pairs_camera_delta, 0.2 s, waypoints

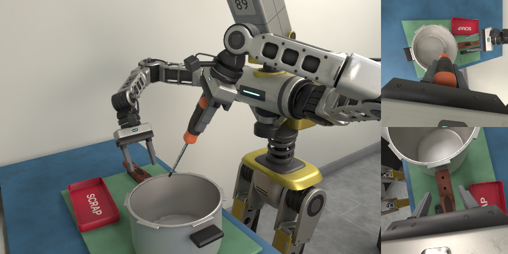R -149 116 972, 30 95 -9, -84 22 -49, 66. L 19 -14 728, -41 77 49, -15 -58 80, 35. Base. Camera 611, -3 -94 -35

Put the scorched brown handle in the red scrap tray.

R: position x=+0 y=+3 z=+1 | L: position x=+0 y=+0 z=+0 rotation rx=+0.0 ry=+0.0 rz=+0.1 grip=-10 | base forward=+0 left=+0 turn_left=+0.0
